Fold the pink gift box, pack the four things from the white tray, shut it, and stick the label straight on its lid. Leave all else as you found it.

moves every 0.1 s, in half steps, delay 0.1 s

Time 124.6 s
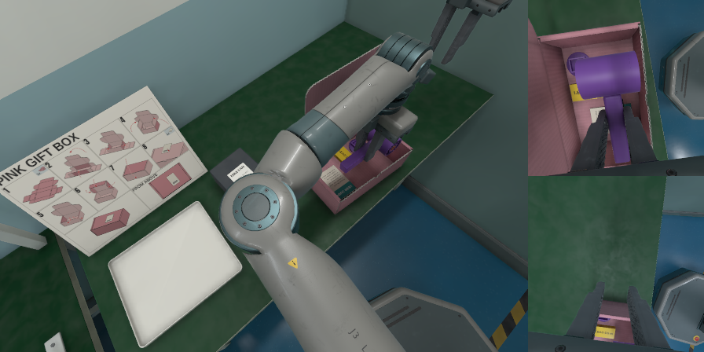C560 R594614390500600500556500417035e664568346 L548642342500600499556499417023e490583280

hold
hold
hold
hold
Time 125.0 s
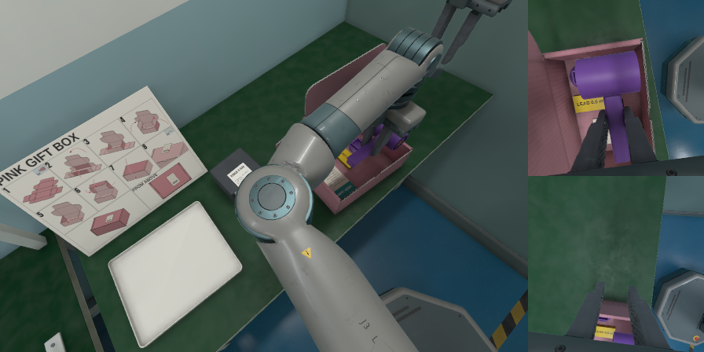C560 R593613389500600500556500417035e664568346 L551643344500600500556500417023e494583282

hold
hold
L496498495
hold
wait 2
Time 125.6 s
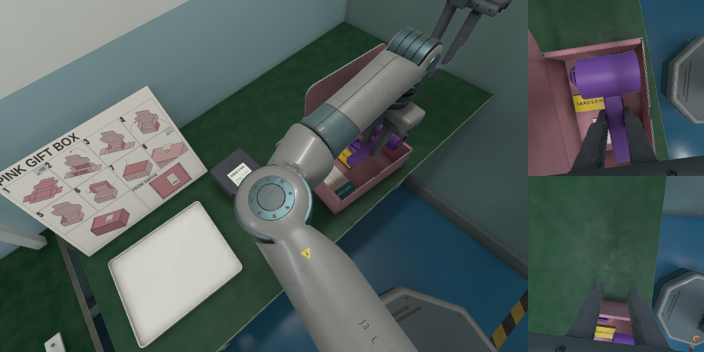C560 R593613390500600500556500417035e664568346 L551643344500600500556500417023e493583282

hold
L497520496
L497544496e499522502
L497574496
L497592496
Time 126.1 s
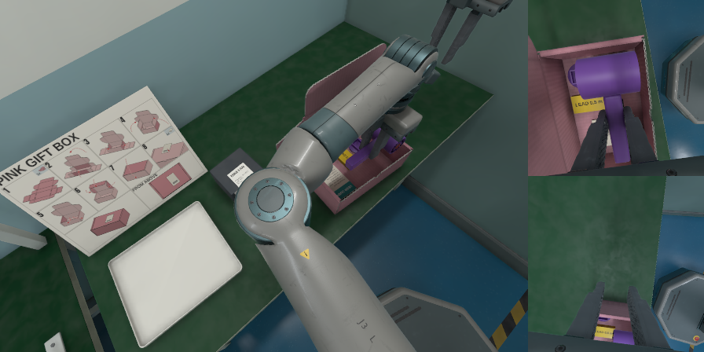C560 R593613389500600500556500417035e664568346 L551649344500600500556500417023e493586282

L497606496
L497606496
L499584497
L499554497500500500510
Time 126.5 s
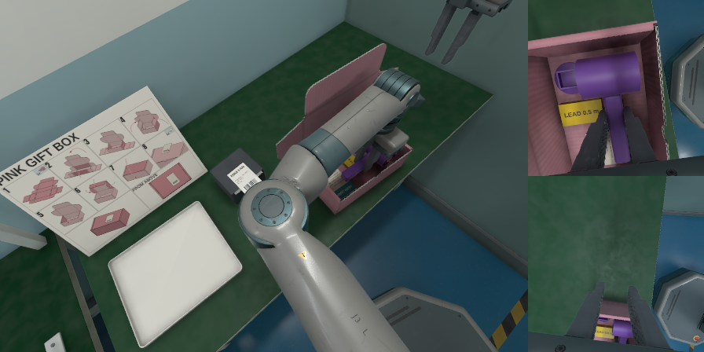C560 R593614390500600500556500417035e664568346 L550664344500600500556500417023e492594282

L499526497500500500508
hold
hold
hold
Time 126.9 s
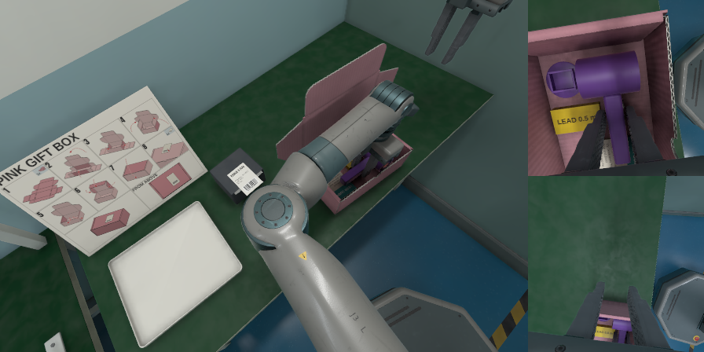C560 R593613389500600500556500417035e664568346 L550669344500600500556500417031e492598282

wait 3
L501478498
L501456498
L501426498e501454503
L499408497
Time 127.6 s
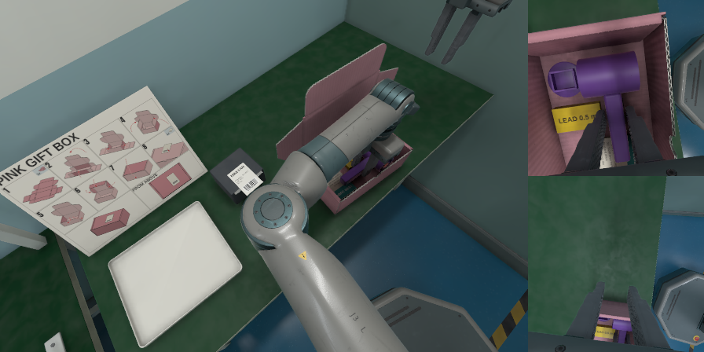C560 R593614390500600500556500417035e664568346 L551665344500600499556500417031e492595282

L499396497
L499396497
L499410497
L499428497
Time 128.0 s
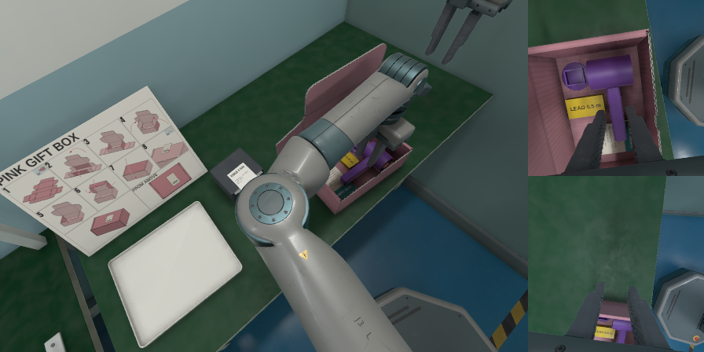C560 R593613389500600500556500417035e664568346 L550650344500600500556500417031e493586282

L499454497
hold
hold
hold
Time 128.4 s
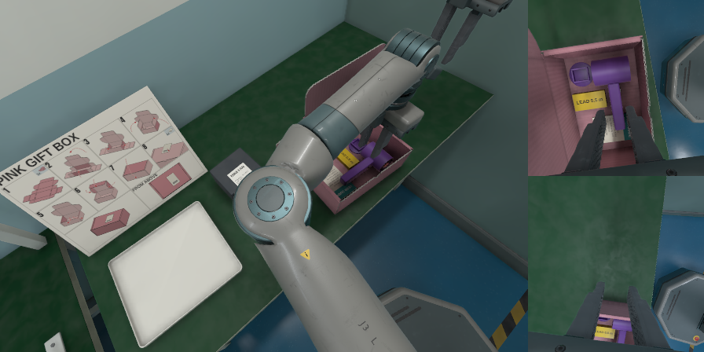C560 R593613389500600500556500417035e664568346 L550643344500600500556500417031e493583282

hold
B500499501
B495492508
B487479521
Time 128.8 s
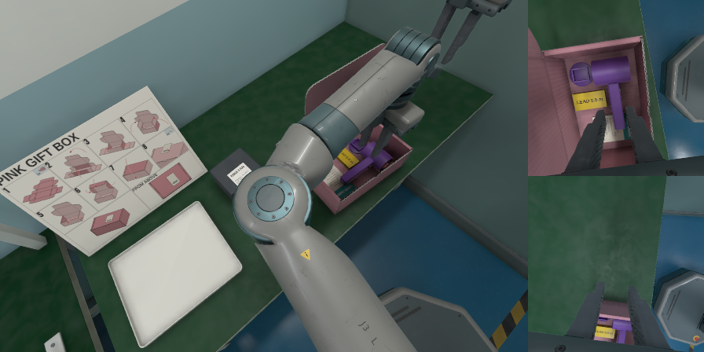C560 R593614389500600500557500418035e664568346 L550642343500600499557499418031e494583281

B481468531
L509492496502500501500 B480466532
B485475523
B493489511
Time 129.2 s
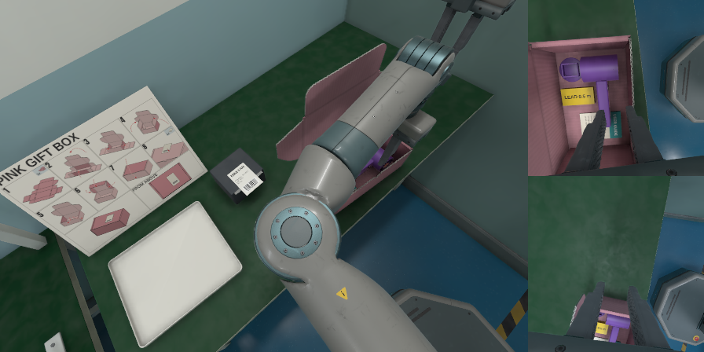C560 R593613385499600500564500423035e666568349 L555641336500600500563500423031e502583269

hold
hold
hold
hold
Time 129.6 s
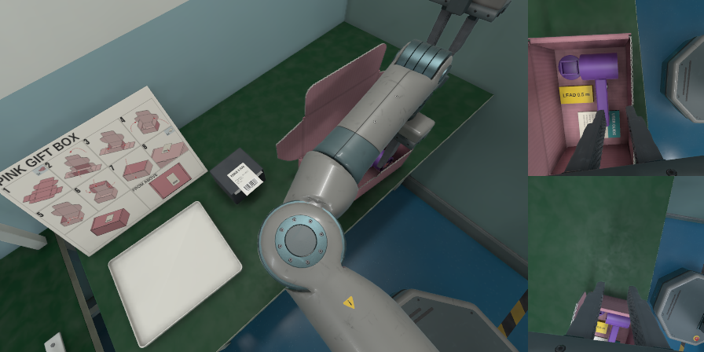C560 R590614386500600500564500423035e665568349 L552643336500600500564500423031e502583268

hold
hold
hold
hold
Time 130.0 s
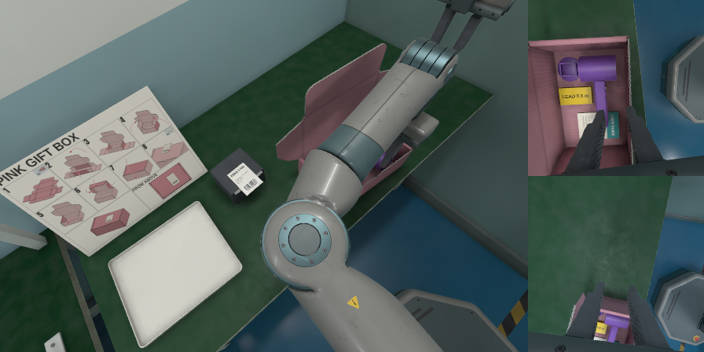C560 R592613386499600500564500423035e666568349 L554642336500600500564500423031e502583269

hold
hold
R499498497 L496496495
R490496497500502500500 L474484486500502500500
R480494496 L447470471
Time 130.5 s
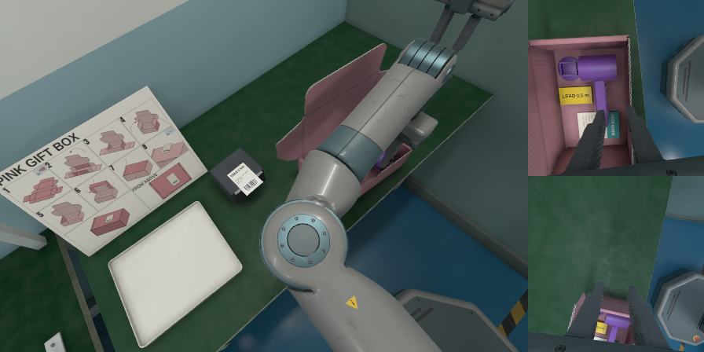C560 R592613386500600500564500423035e665568349 L553642336500600500564500423031e501583268

R467490494500504500500 L413452455500504500500
R458488493501506498500 L388440442500506500500
R452486492501508498500 L371434435500508500500e420470416
R451486494503508499500 L368430433500508500500
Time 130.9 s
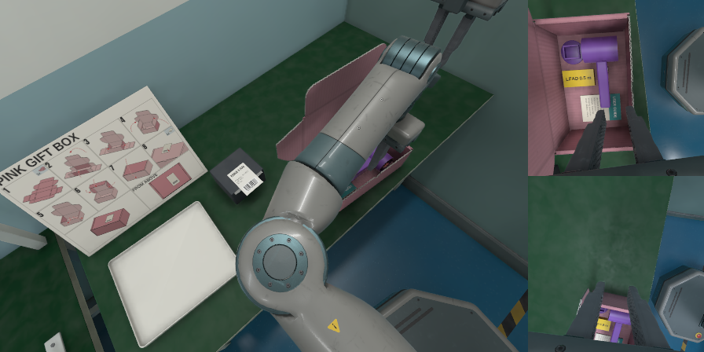C560 R586612385500600499562500422035e659567348 L539635329500600500562500421031e490579258

R451488494502508501500 L365428434500508500500
R452488497502508501500 L368426442500508500504e441466416
R451490498500508500500 L372424476e467458443
R450492500500508500500 L378424520499506502500e500444479
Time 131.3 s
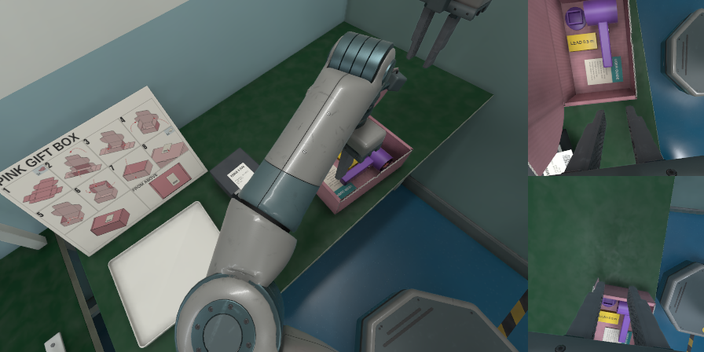C560 R578611385500600500558500419035e651565347 L518623320500600501558500419035e480573243

R452496504 L391428566e538438527
R455500508 L407436596e565446565
R461502509 L438456603e577466580
R471504507 L465478590e576486582
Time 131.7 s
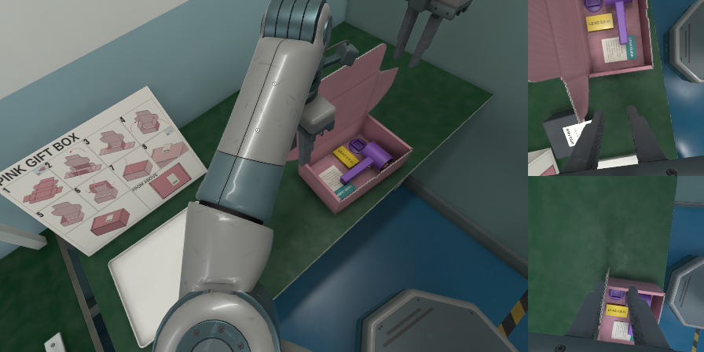C560 R571610385500600500556499417035e643565345 L502613327501600500556499417035e484566246

R482502504 L486494560e555498557
hold
hold
L502498501502500501500
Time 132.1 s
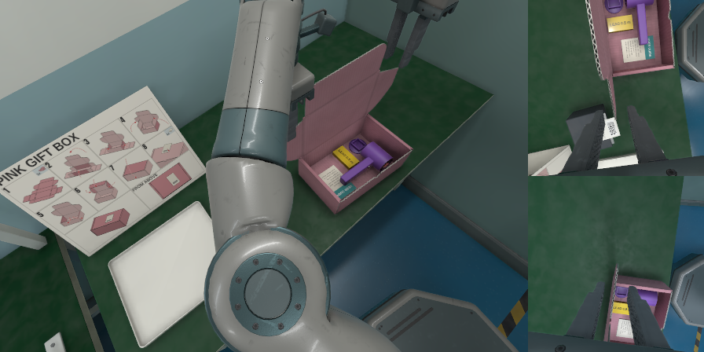C560 R567611387500600499556499417035e638565343 L497611339500600499556499417035e493564256

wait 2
L503500499
hold
R501498494 L504500500
hold
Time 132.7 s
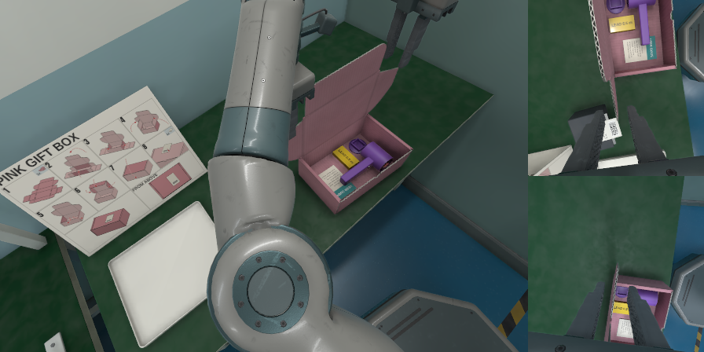C560 R567611387500600500556500417035e638565343 L497611339500600500556500417035e493564256

L504500500
hold
L504498497
hold
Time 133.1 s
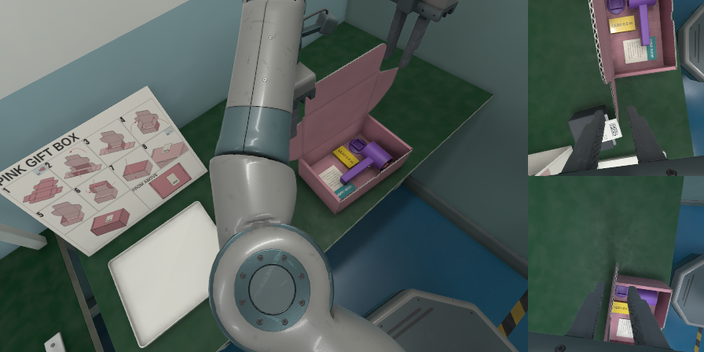C560 R567611386500600500556500417035e638565343 L497611340500600500556500417035e493564256

hold
R505524498504500502500 L503520495502500501500
R508548498 L501546494504500502500
R508570498504500502500 L501568494
R504574497 L499572497
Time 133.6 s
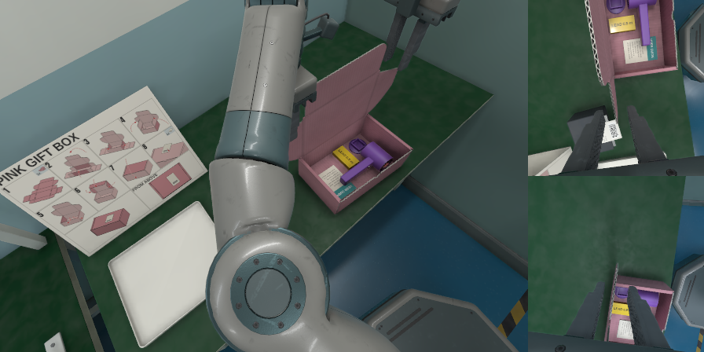C560 R568615386499600501556501417035e641568345 L498615339499600501556501417035e491567255

R501554498 L501554498
hold
hold
R502500496500500500465 L502498496502500501465
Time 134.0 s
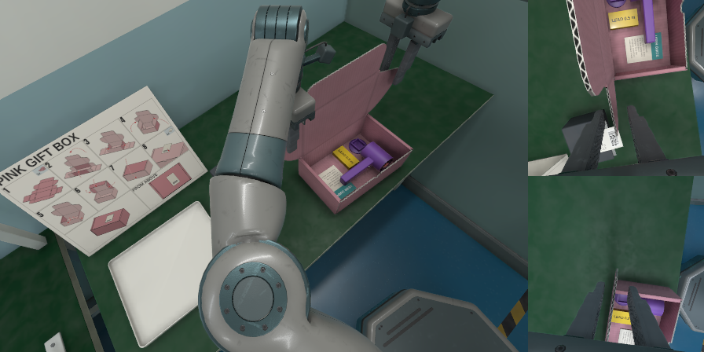C560 R568624387499600502556502417035e643572347 L497624339499600501556502417035e489571254

hold
hold
hold
hold
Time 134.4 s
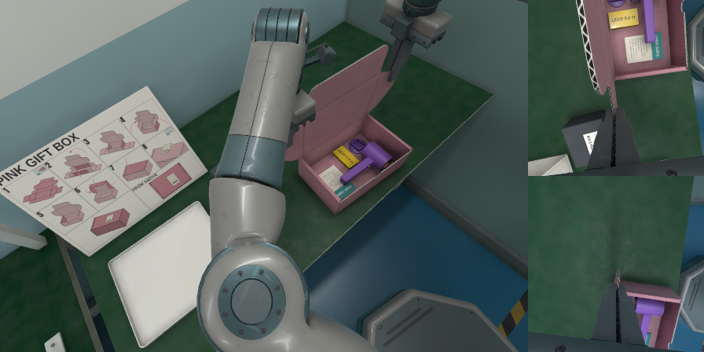C560 R568624387499600502556502417002e643572347 L497624339499600502556502417002e489571254

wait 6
L499498497
hold
hold
R502498492500512500500 L504498493500488500500
R505498487500528500500 L508498489500472500500e500498500
R509498480500546500500 L516498483500454500500e497496496
R510498473500558500500 L519498481498442499500e498494495
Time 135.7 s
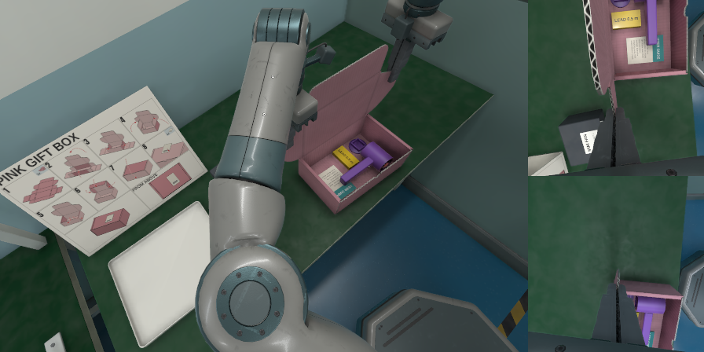C560 R568624386499600502549502413002e644572347 L498624338499600502563502422002e488571254

R508498468499566502500 L524498481498434499500e498496495
R506500467499568502500 L527498480498432499500e499496497
R503500465499570502500 L530498482500430500500e499496497
R499500463501570503500 L532498483503428499500e498496499
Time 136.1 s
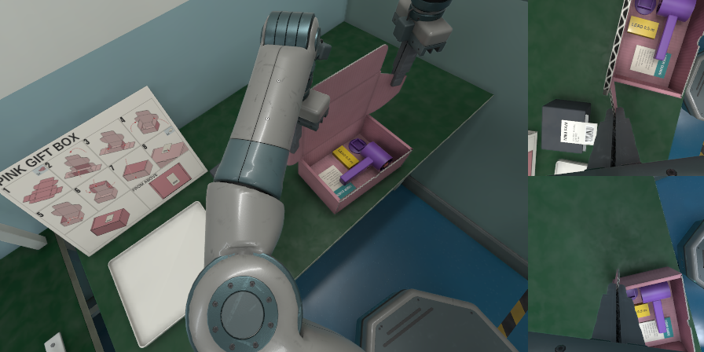C560 R570624381499600502510502401002e648571348 L502624335499600502588502453002e486569251

R498500462501572503500 L534498487503428499500e501494498
R498500462501572503500 L534498487503430499500
R496502461503570506500 L538500489506430501500
R494504460504570509500 L538502489509430500500
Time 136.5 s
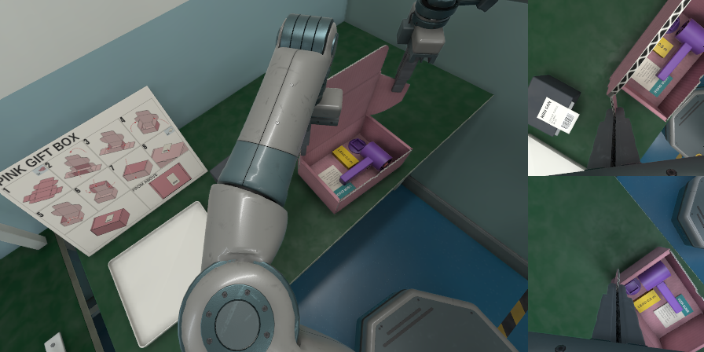C560 R569624376498600503476502403002e650571348 L506624333498600503599502486002e486568250

R494506460508568511500 L539504491512430502500
R492508459509568514500 L539506491515432501500
R492510459511566517500 L541508492519434503500
R493512458512564520500 L541512491523436503500e492496489
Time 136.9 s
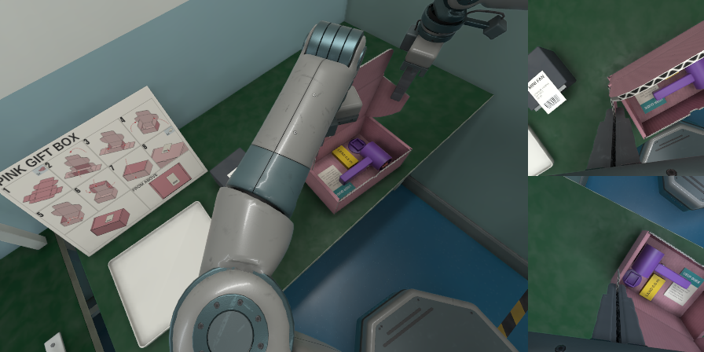C560 R568626369494599510437504422002e656571349 L513625332493599510596503529002e484568247

R496518457516560525500 L541516488529440505500e489492483
R500524457522554530500 L539522482536446508500e485496478
R509534457534538534500 L534532475545462518500
R518544458544522537500 L531542467550480525500
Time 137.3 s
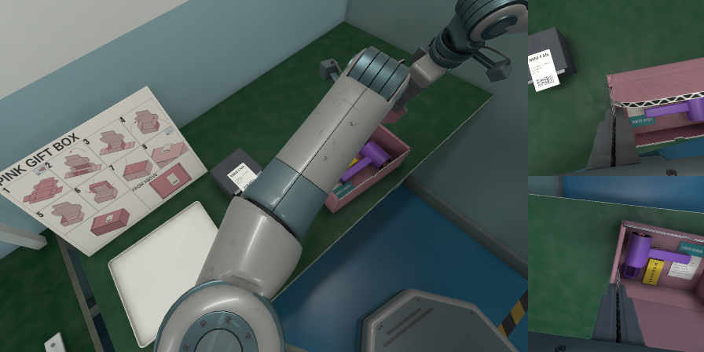C560 R567629363483595526417500445002e664572350 L519629330482595527582500557002e482566243

R524554460550508538500 L527552462554492531500
R526560464553504537500e551556507 L524558463553496536500
R523566469555502537500e536570508 L520564468553498536500
R519566474553502536500 L516562475553498536500
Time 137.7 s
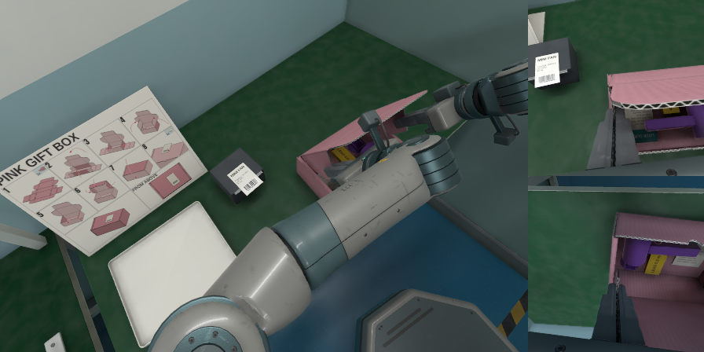C560 R571638357465577553415498447002e674580351 L523638325464577553581498559002e479572242

R513558480546502532500 L513554480547498530500
R510546485536502526500 L510542485538498523500e518564539
R507528490523502517500 L507524490523498512500
R506514494511500508516 L505510496512500507516
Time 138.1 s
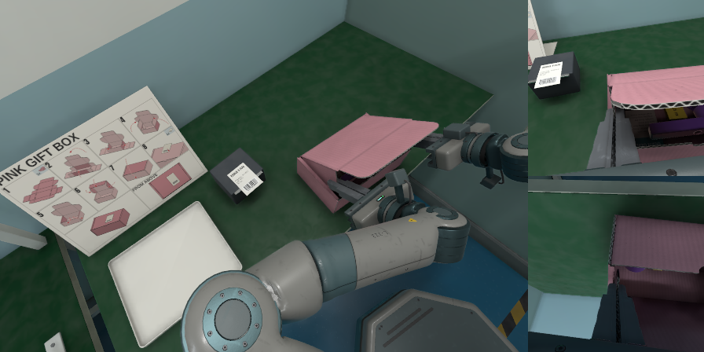C560 R572646355454556569416496446002e674593352 L525646323454556569581496558002e481582247

L502504496
hold
hold
R503496499499500497500 L503496495498500499500
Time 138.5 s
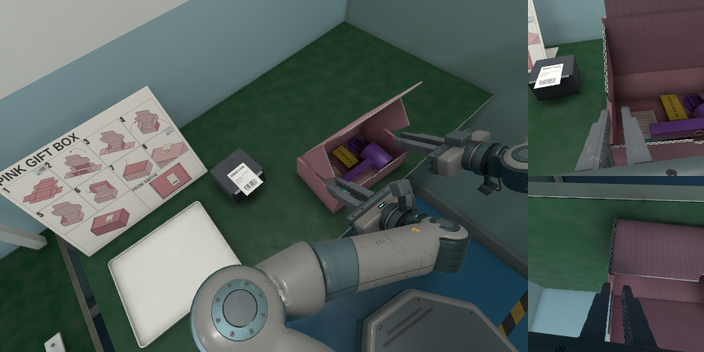C560 R573647354453554570416496446018e674594352 L525647322453554570581496558018e481583248

R519480481493498492500 L514478483493500496500
R539464469485496485500 L528456465485502494500
R565458481468492487500 L546426448477504492500e510422494
R583464511450490496500 L562402440472506489500
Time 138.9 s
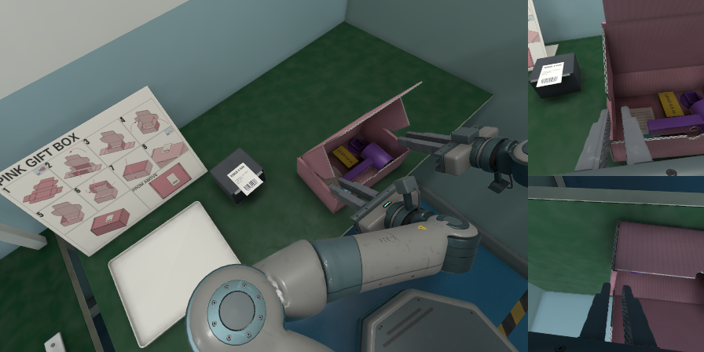C560 R576644352455560566416497445018e676591352 L527643319455558567582497558018e481581248

R587476545437490507500e695466455 L574384456470504488500
R576484570431490515500e688480447 L582376478471502487482
R533494591432488513500 L581376501474502486500
R486502602435484506482 L577380514476500485500
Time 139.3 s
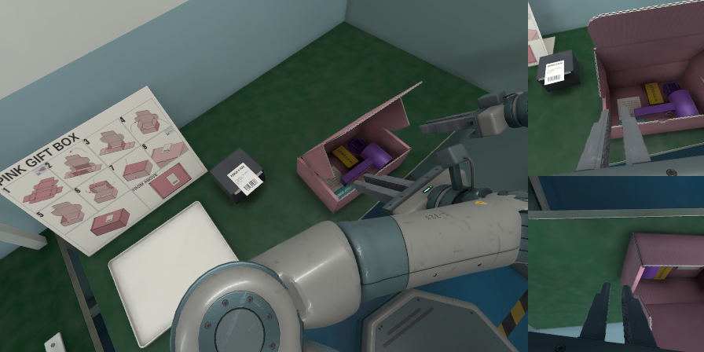C560 R590641361450579536420474445018e708584345 L541623314461572557583501556000e488560248

R449508602443480501500 L567390527481500485500
R429512594449480497500 L559402539484500487500
R428514586454480496500 L553414549485500490500
R432512575460482494500 L545428556490500493500e550462529
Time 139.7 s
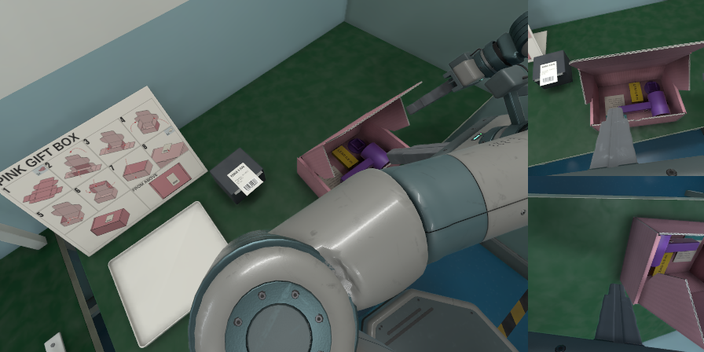C560 R581644378449586505425459448000e696586349 L551606320466581549583500556000e496550252

R440510565464484494500 L537442558492500493500
R443510560468486496500 L529450561496502495500
R441512550471488495500 L523456558496502495500
R432518534474488497500 L519464553
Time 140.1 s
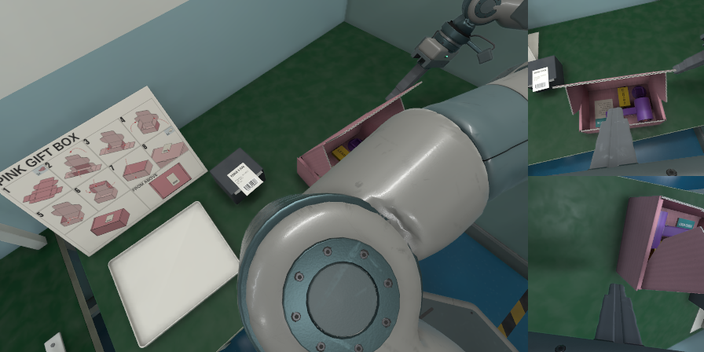C560 R571646389452586483429450450000e674589352 L556598330469584545583500556000e504546257

R422524517477490497500 L516468547496500498500
R410530494481492497500 L512474536
R397540460 L509482521
R390546434
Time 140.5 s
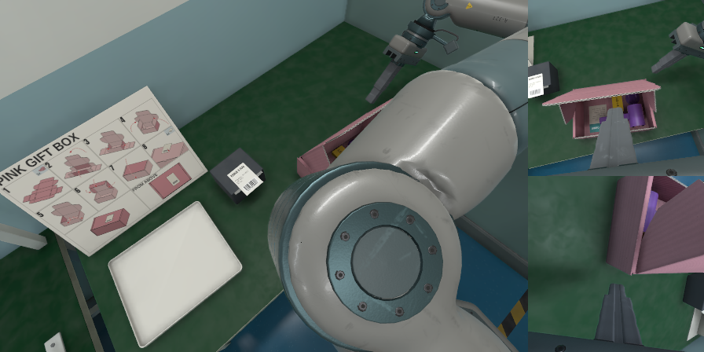C560 R557650390454584470431445453000e650593350 L558594337470585543583501556000e509544260

R402542429
R425532441
R455518465500500500500
hold
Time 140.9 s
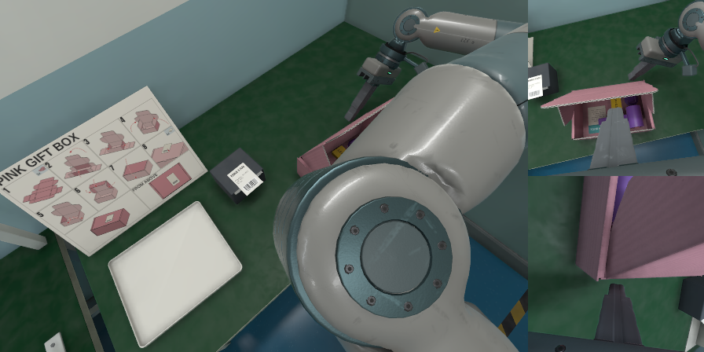C560 R544657380455584470430446453000e642597348 L559593337470585544583501556000e509544261

hold
hold
L499498497
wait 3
L497498496
hold
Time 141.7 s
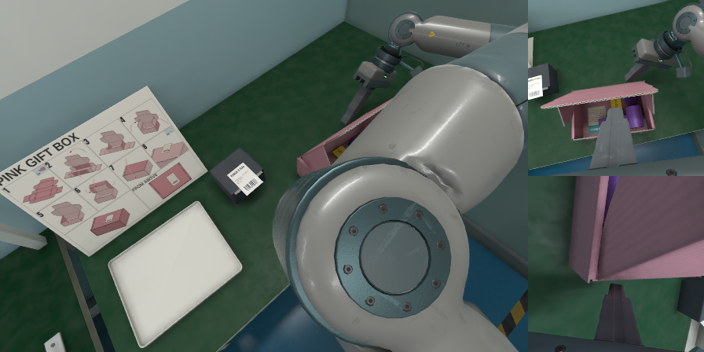C560 R543657380455584469430446453000e641597348 L559593337470585544583501556000e509544260

hold
hold
hold
R503498490 L493502510492500493500
R504498484502502501500 L483504523484500487500
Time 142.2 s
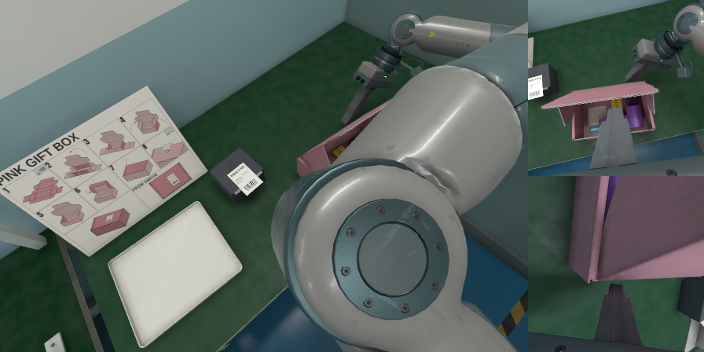C560 R543657380455584469430446453000e642597348 L558593337470585543583501556000e509545260

R505498482 L476508532476500482500
R507498483 L475510534476502482500
L480518528483502486500
L485524519
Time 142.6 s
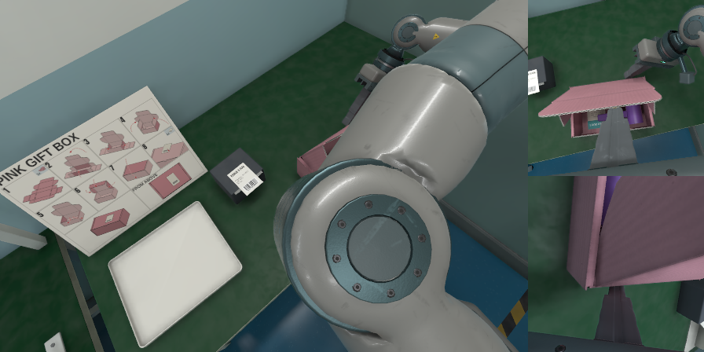C560 R544657378454584470430446453000e645597349 L555594342477591534583500556000e509548262

L492526511
L494520506
L500518496502498501500
L508520486504498502500
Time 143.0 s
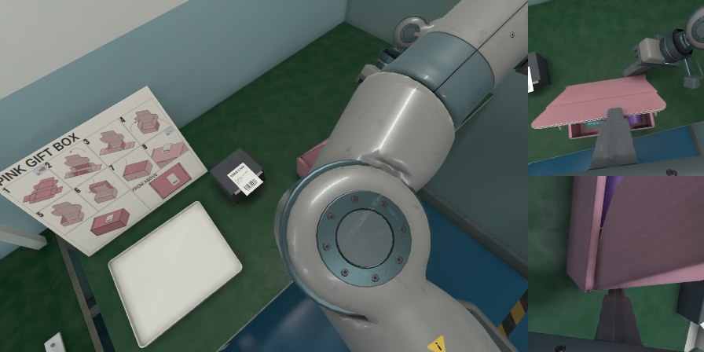C560 R544657377454584470430446453000e646597349 L553598345481593530583499555000e508551264

L512530477504500505500
L515540472506500506500e488510496
L522554464508500507500e487514495
L524570460511500506500
